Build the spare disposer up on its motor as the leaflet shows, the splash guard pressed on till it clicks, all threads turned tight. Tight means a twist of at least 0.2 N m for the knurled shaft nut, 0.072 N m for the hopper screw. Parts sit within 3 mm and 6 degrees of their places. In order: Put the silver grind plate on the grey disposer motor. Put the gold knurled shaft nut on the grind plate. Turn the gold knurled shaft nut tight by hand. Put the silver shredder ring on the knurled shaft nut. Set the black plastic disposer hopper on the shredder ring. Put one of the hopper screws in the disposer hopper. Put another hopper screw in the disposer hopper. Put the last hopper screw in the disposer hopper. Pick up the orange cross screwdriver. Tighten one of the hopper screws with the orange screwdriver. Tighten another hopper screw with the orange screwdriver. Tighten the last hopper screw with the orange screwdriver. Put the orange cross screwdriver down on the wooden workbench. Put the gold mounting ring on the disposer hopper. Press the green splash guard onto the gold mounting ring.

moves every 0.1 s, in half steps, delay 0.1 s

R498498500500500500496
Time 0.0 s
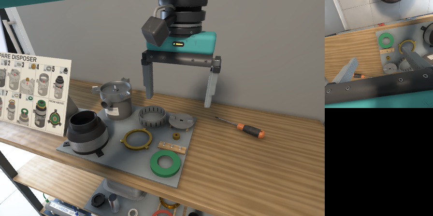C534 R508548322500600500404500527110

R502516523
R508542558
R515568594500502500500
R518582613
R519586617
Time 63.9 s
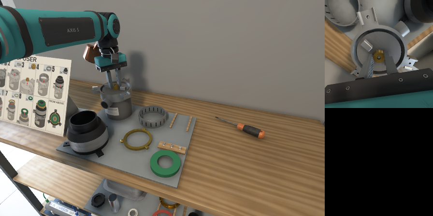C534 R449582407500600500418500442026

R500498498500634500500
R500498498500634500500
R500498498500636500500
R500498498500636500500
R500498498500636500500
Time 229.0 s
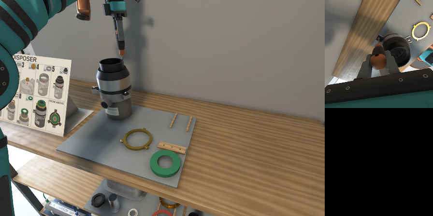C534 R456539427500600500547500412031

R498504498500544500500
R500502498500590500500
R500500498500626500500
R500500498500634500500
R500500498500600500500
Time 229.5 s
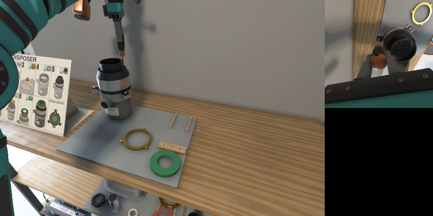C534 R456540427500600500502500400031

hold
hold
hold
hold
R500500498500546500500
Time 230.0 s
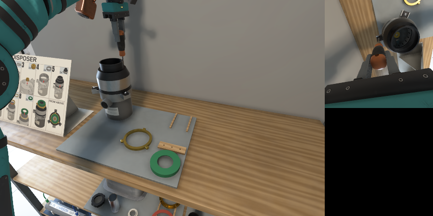C534 R456540427500600500469500405031

R500502498500594500500
R500502498500632500500
R501502496500644500500
R501502496500646500500
R499502496500648500500
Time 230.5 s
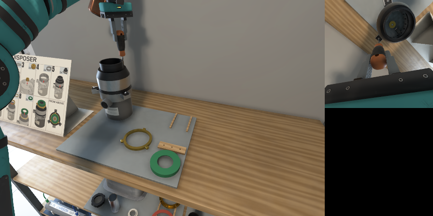C534 R456540427500600500415500447031

R498502498500648498500
R498502498498648498500
R500502498498648500500
R500502498498648500500
R500502498500648500500
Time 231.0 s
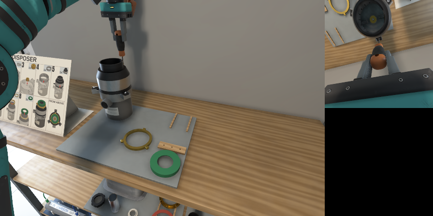C534 R456540427500600500411500546031

R498502498498648500500
R498500498498648500500
R500500498498648500500
R500500498498648500500
R500500498498648500500
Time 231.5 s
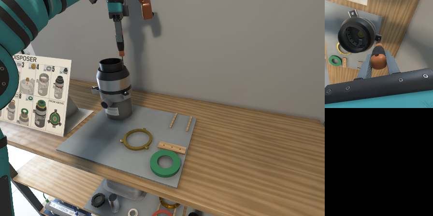C534 R456540427500600500495500600031

R498500498498648500500
R498500498498648500500
R498500498498648500500
R500500498498638500500
R500494498
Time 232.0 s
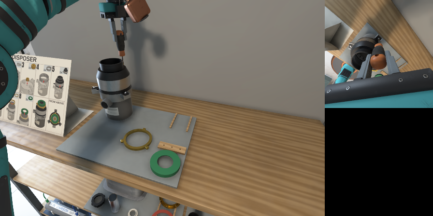C534 R456540427500600500584500555031

R500488498500532500500
R501486496500458500500
R499488496500406500500
R499492496500372500500
R500496498500360500500
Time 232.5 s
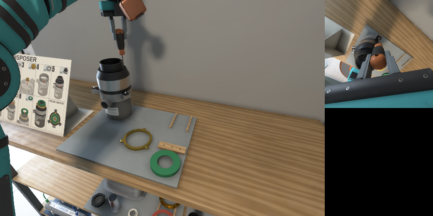C534 R456538427500600500582500557031

R500496498500358500500
R500496498502358500500
R498496498502358500500
R498496498502356500500
R501496496500356500500
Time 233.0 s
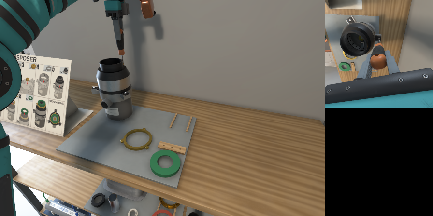C534 R456538427500600500495500600031

R500498498500356500500
R500498498500356500500
R500498498502356500500
R498496498502356500500
R501496496500358500500
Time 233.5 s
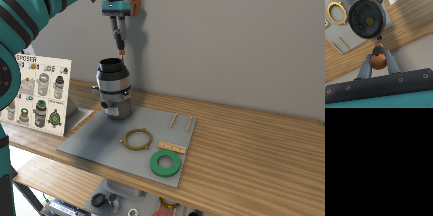C534 R456538427501600500412501548031

R500498498500358500500
R500498498500358500500
R500498498500356502500
R499496496498356502500
R500496498498356500500
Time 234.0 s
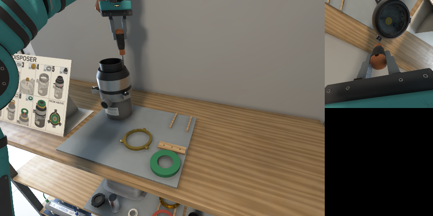C534 R456538427501600501413501451031

R500498498500356500500
R500498498500356500500
R499498496500358500500
R498496498498358500500
R498498498498364500500
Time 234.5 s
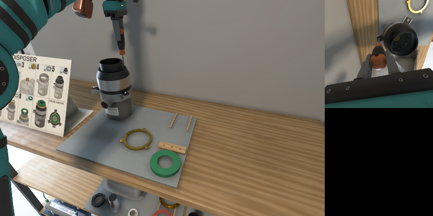C534 R456538427500600501496501400031

R500500498498402500500
R500506498500446500500
R500508498
R500508498500504500500
R500504498500544500500
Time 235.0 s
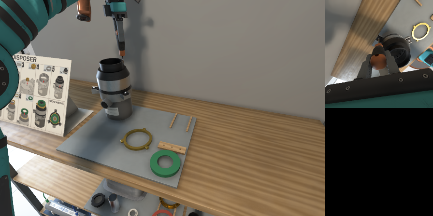C534 R456540427500600500548500412031

R500502498500590500500
R500500498500626500500
R500500498500634500500
R500500498500600500500
hold
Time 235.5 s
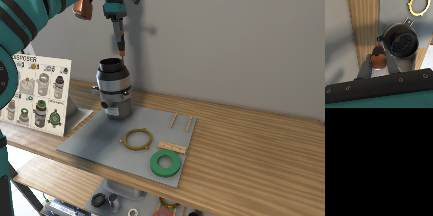C534 R456540427500600500483500401031

R500500498500520500500
hold
hold
hold
R500500498500546500500
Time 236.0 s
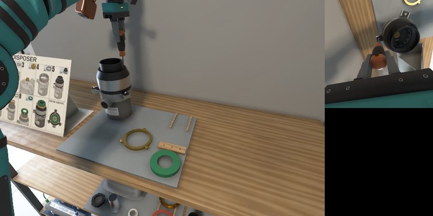C534 R456540427500600500469500405031

R500502498500592500500
R500502498500632500500
R500502498500644500500
R498502498500648500500
R498502498500648498500
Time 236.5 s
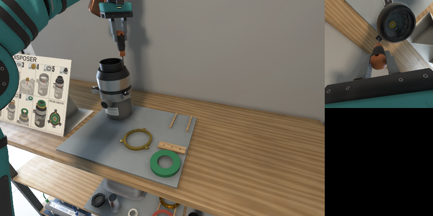C534 R456540427500600500415500447031

R498502498500648498500
R500502498500648500500
R500502498500648500500
R500502498500648500500
R498500498498648498500
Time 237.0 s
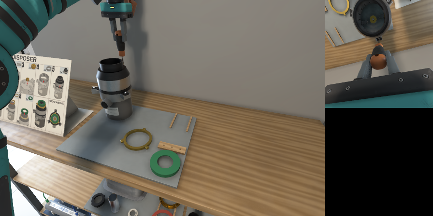C534 R456540427500600500411500546031

R498500498498648500500
R500500498498648500500
R500500498500648500500
R500500498498648500500
R498500498498648500500
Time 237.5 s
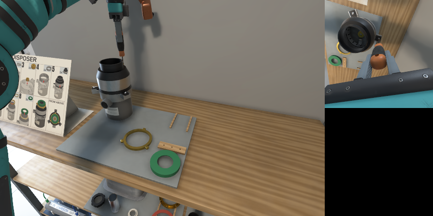C534 R456540427500600500494500600031

R500500498498648500500
R498500498498648500500
R500500498500648500500
R500500498498638500500
R500494498498592500500
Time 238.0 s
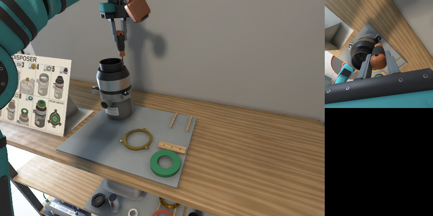C534 R456540427500600500583500555031

R500488498498532500500
R500486498500458500500
R499488496500404500500
R499492496500372500500
R498496498500360500500
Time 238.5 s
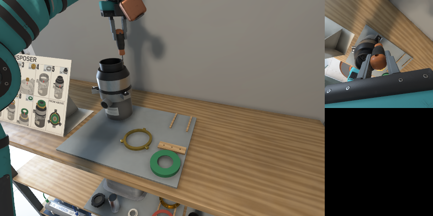C534 R456539427500600500582500558031

R500496498500358500500
R500496498502358500500
R501496496502358500500
R501496496502356500500
R498498498500356500500
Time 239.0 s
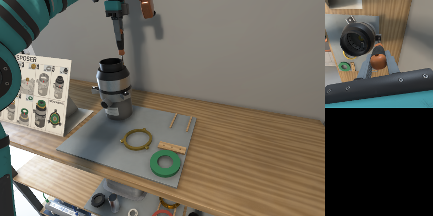C534 R456538427500600499495501600031

R500498498500356500500
R498498498500358500500
R500496498500358500500
R501496496500356502500
R500496498500356502500
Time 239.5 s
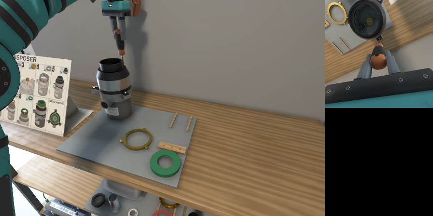C534 R456538427501600500413501549031

R500498498500356502500
R498498498502358500500
R498498498500356500500
R498496498500356500500
R500496498498356500500
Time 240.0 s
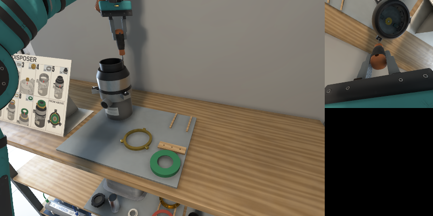C534 R456538427501600500413501451031

R500498498500358502500
R501498496500358502500
R501498496500356502500
R500496498500356500500
R500498498498364498500
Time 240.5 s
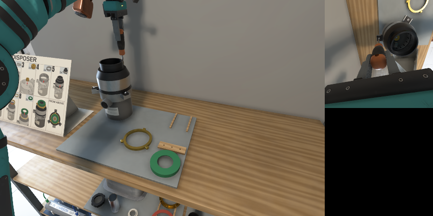C534 R456539427500600501496501400031

R500502498498402498500
R498506498
R498508498500482500500
R498506498500504500500
R500502498500546500500
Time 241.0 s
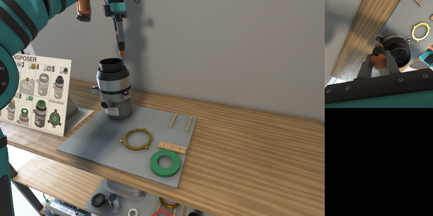C534 R456540427500600500548500412031

R500500498500590500500
R500500498500628500500
R500500498500642500500
R500500498500646500500
R500500498500648500500
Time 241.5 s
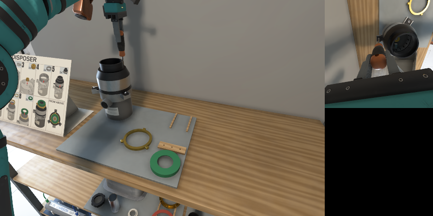C534 R456540427500600500480500402031

R500500498500648500500
R501500496500648500500
R501500496500648498500
R501500496500648498500
R499500496500648498500
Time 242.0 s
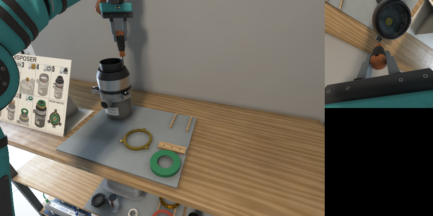C534 R456540427500600500405500467031

R501500496500648498500
R500500498500648500500
R500500498498640500500
R500500498498600500500
R498500498498556498500
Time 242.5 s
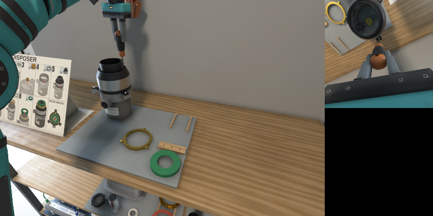C534 R456540427500600500423500564031

hold
hold
hold
hold
R501498496500492500500
R501496496500484500500
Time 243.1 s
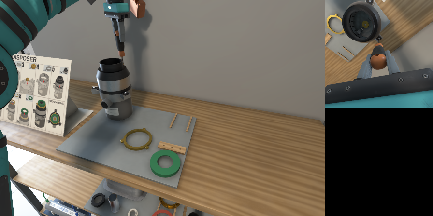C534 R456540427500600500433500574031

R501492496500482500500
R500486498
hold
hold
hold
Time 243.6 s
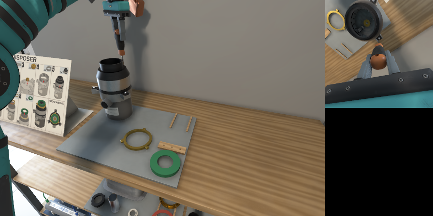C534 R456539427500600500427500569031

hold
R501478496
R503462494500498500500
R522460490502492498500
R548476484505482497500
R584504473507470493500
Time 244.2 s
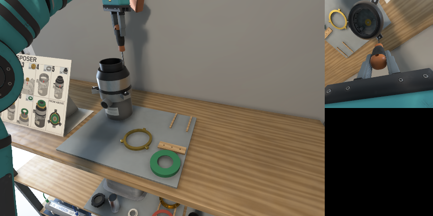C534 R457534427501600500426500567031

R610526465510460492500
R625538460514456492500
R632544459514454492500
R632544459516452493500
R630544459516452493500
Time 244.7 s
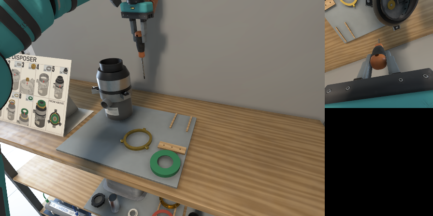C534 R480540420504600509410500544031

R630544459515452495500
R628544458515452495500
R628544458515452497500
R627544460517452497500
R626542458516452499500
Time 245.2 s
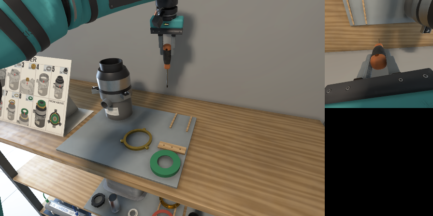C534 R507550412502598521401500510031

R626542458516452499500
R624544458516452501500
R623544460516452501500
R624544458516452503500
R622542457513452505500
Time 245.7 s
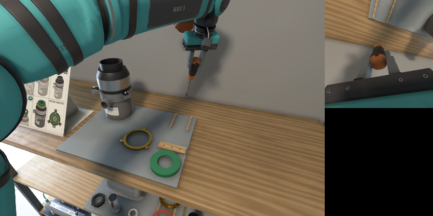C534 R533559404492595531403500476031

R622542457513452506500
R622542457513452506500
R622544457513452506500
R620544455513452508500
R618544457513452508500
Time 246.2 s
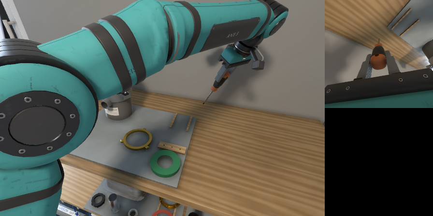C534 R558569395477591535417500445031

R609546459512454510500
R581550468509466508500
R549554478
R518538491
R503518494
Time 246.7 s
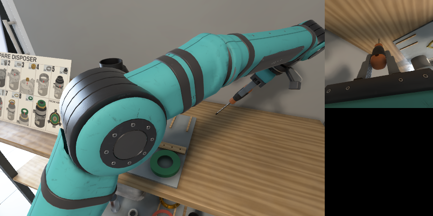C534 R576580388463587534433500426031

hold
hold
R498498500
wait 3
R494496501
hold
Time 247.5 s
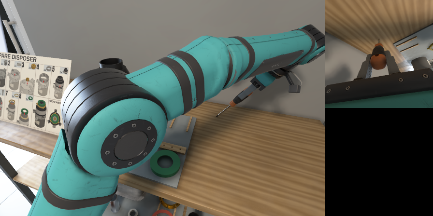C534 R577581388463587533433500426031

hold
hold
hold
R498504498500498500505
R501514494
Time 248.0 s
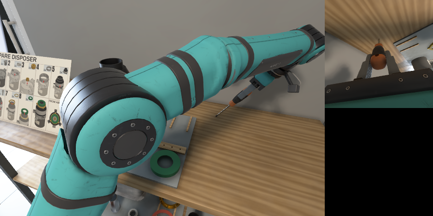C534 R576581388463587533433500426031

R518530481493500493500
R537544462485500483500
R552558451478500476505
R554568449475500471500
R551574453475500471500
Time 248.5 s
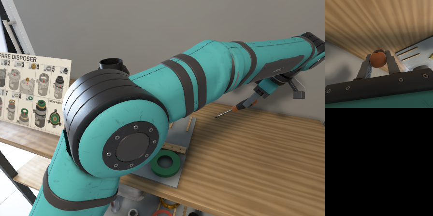C534 R582589383470592527433500425032

R544578457475500471500
R539584463473500471500
R532588467473500471500
R525592474473500469500
R520588479477500471500
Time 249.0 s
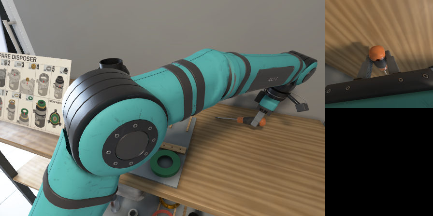C534 R591607375488599510433500425032

R510564488484500479500
R503534492490500488500
hold
R498498498
hold
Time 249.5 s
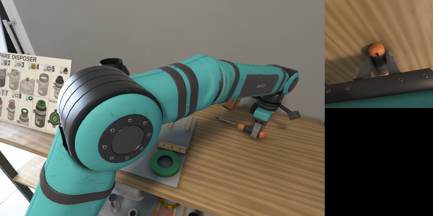C534 R593617373500600501433500426032

hold
R498498498500500498515
hold
hold
hold
R498486500
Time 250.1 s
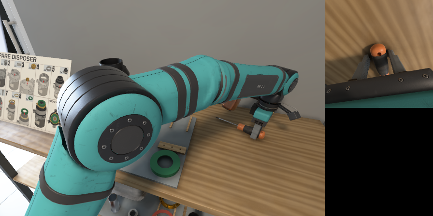C534 R593617373500600501433501425046

R498468500
R498448500
R496438499
R496446499
R498464500
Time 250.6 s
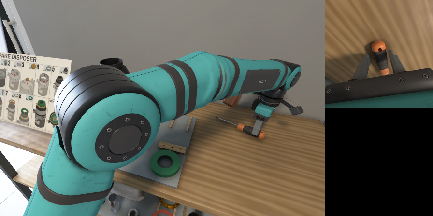C534 R593611373500600501433501425046

R498482498
hold
hold
hold
R452494495498490500540
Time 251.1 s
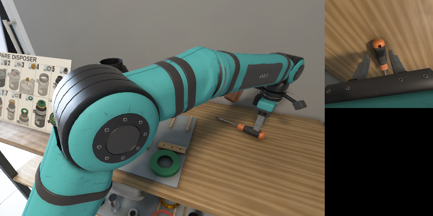C534 R593607373500600501433501425046

R408492491498478500540
R366486487500470500540
R355484483500468500530
R354488485500468502500
R356488486500468502500
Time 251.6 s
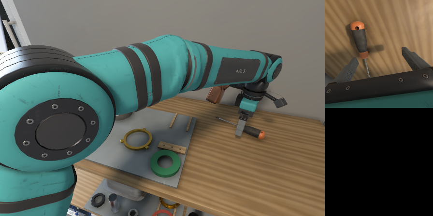C534 R573606371501600500446500416110

R356488486500468502500
R357486484500468500500
R354488485500468500500
R354488485500468500500
R354488485500468502500
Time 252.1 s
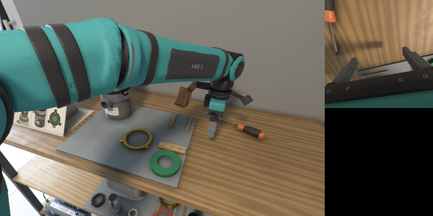C534 R544604369501600500466500406110

R356488486500468502500
R357486484500468502500
R356488486500466500500
R354486485500466500500
R356488486500468502500
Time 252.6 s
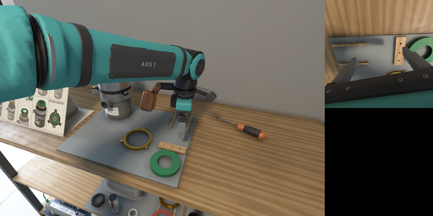C534 R515602366501600500489500401110

R357488484500468502500
R357488484500468502500
R354488485502468502500
R362488485502470502500
R402492490500478502500
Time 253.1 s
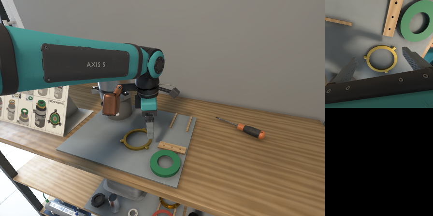C534 R486600363500600500512500401110

R446494494
hold
hold
R500496498502500500500
hold
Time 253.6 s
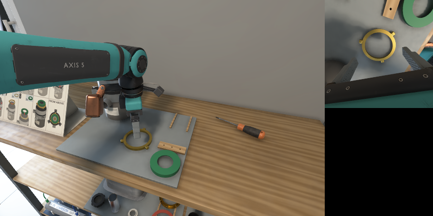C534 R476600363500600499520499402110

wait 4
R500498498
hold
hold
R489522496
R479546494
R473562493
